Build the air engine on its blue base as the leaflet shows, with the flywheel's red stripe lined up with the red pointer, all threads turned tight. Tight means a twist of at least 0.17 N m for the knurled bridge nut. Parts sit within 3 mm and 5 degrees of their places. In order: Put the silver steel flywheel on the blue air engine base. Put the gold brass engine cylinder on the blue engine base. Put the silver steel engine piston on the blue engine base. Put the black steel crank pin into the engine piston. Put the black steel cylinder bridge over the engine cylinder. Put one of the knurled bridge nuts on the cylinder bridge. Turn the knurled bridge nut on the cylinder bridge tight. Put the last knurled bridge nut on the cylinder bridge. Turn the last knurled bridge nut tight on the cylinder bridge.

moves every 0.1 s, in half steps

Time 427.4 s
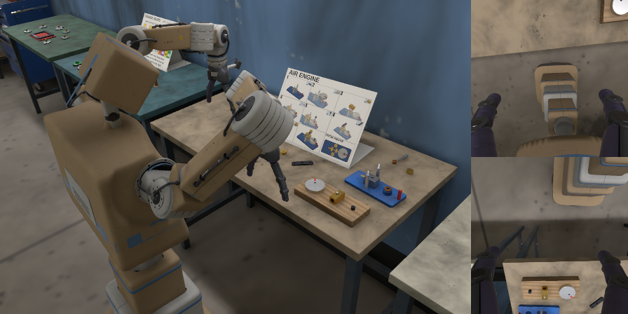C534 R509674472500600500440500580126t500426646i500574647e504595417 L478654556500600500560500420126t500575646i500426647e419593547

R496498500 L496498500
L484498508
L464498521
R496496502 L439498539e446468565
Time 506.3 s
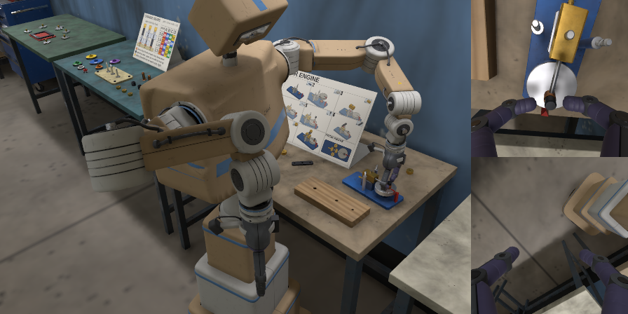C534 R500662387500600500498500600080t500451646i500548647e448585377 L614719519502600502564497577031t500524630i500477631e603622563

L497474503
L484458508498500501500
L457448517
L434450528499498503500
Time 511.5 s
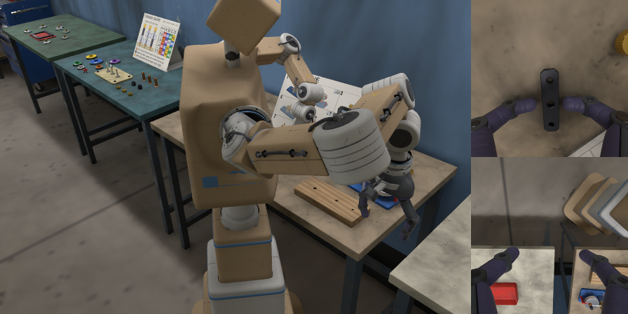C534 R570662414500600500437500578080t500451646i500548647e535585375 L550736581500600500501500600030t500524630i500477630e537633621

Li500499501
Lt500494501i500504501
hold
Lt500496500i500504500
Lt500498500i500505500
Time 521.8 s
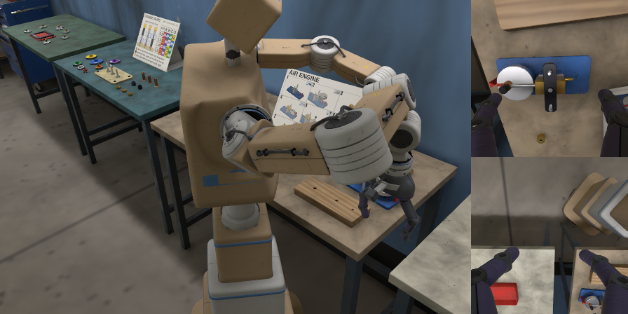C534 R570662414500600500437500578080t500451646i500548647e535584375 L603708535500600500442500581126t500574646i500427647e561619565

L467482533t500486500i500511500e504474556
L445484556t500488500i500511500e496462588
L424490575t500490499i500510499e487468605
L417498582499498503500t500494499i500510499
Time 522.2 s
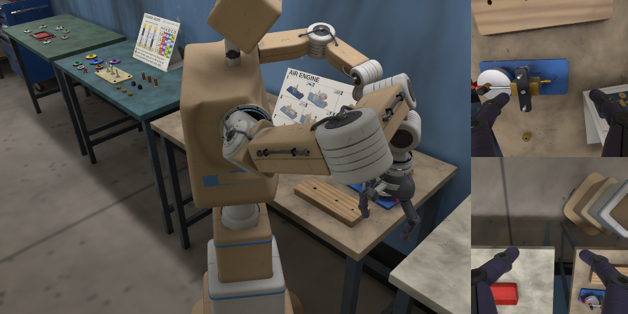C534 R570662414500600500437500578080t500451646i500548647e535584375 L592705546501600500442501581105t500561646i500439647e560612583

L414506586t500495500i500511500
L413512584t500495500i500512500
L413516584t500494500i500512500
L415518583t500493500i500512500
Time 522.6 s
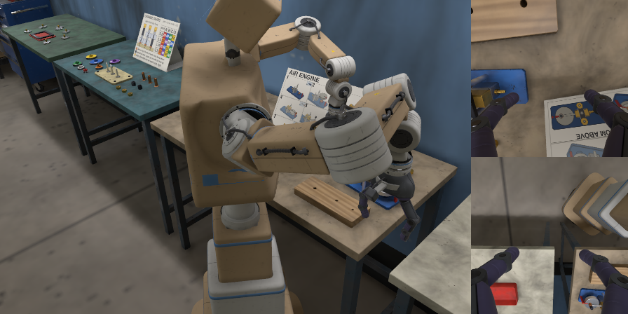C534 R570662414499600500437500578080t500451646i500548647e535584375 L574708563501600499441501581084t500554646i500453647e551614606

L414520586t500492500i500512500
L418520584t500492500i500512500
L416520585501498502500t500492500i500512500
L418520580t500492500i500511500
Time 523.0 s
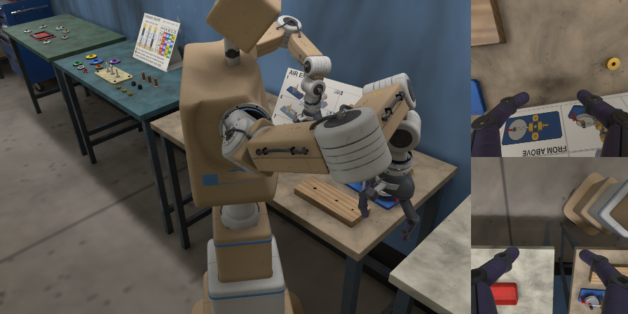C534 R570662414500600500437500578080t500451646i500548647e535584375 L556712582501600499441501581060t500544646i500467647e536617624

L414520581t500490500i500505500
L416520581t500488500i500504500
L424518575t500488500
L443520557t500497499i500509498
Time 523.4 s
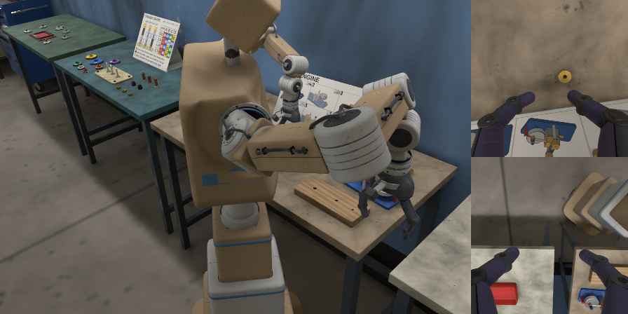C534 R570662414500600500437500578080t500451646i500548647e535584375 L539717599500600499441501580040t500530646i500473647e513620638

L463520535t500487496i500524492
L484512514t500494499i500507498
L495502504t500499501i500492502
hold
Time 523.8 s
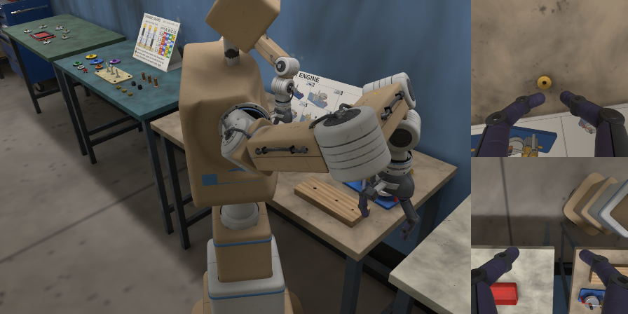C534 R570662415500600500437500578080t500451646i500548647e535584375 L534720604500600500441500580023t500523645i500484644e507621640

hold
hold
hold
L501498497
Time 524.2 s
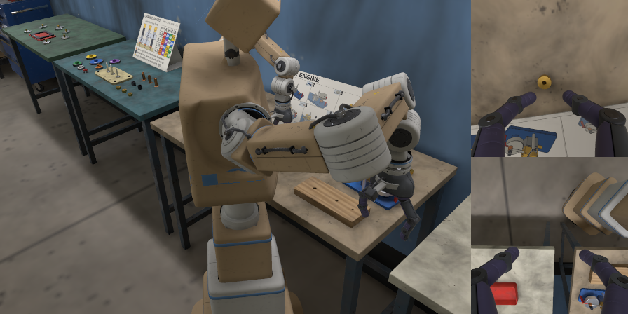C534 R570662414500600500437500578080t500451646i500548647e535584375 L534720603500600500441500580035t500526646i500475646e507621640

L502498495
hold
hold
hold
